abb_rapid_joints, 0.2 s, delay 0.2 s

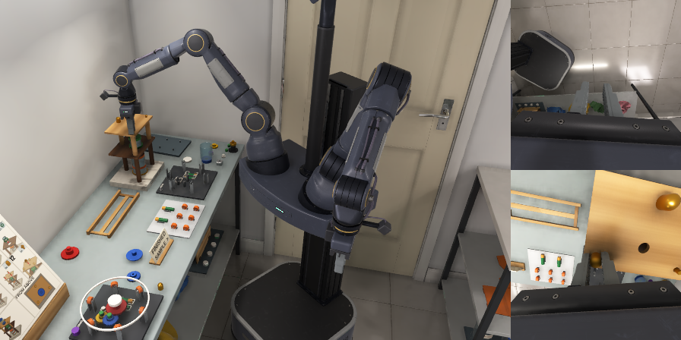R joints 50 28 6 74 -19 64 -3, 382 -599 279, 0 -1 -100, -59 -81 0, 17. L joints 21 3 -12 107 -19 59 95, 321 439 326, -1 0 -100, 86 50 0, 22. Torso joints 584. Base. Camera 1022 936 1165, -53 -64 -56, -77 63 2
T_ROB_R: MoveAbsJ [50.0,27.6,5.8,74.1,-18.7,64.4,-3.3], vmax, fine, tool0;
T_ROB_R: g_MoveTo 16.8;
T_ROB_L: MoveAbsJ [21.4,3.4,-12.4,107.5,-18.9,59.2,94.8], vmax, fine, tool0;
T_ROB_L: g_MoveTo 21.5;
Set_torso [583.7];
Set_base [0.0,0.0,0.0];

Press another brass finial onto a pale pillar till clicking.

T_ROB_R: MoveAbsJ [49.9,27.2,5.8,73.9,-18.7,65.2,-3.3], vmax, fine, tool0;
T_ROB_R: g_MoveTo 0.0;
T_ROB_L: MoveAbsJ [21.4,3.4,-12.5,107.6,-18.8,59.1,94.7], vmax, fine, tool0;
